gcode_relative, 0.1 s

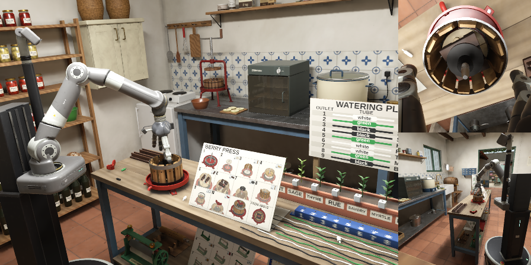R 551 277 183, 1 0 -100, -53 85 0, 152, tips 0 -96 174, 30 121 160, 0 93 177, -30 120 160. Base. Camera 1148 -1281 799, -24 92 -30, 97 23 -8

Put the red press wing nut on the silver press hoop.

G4 P0
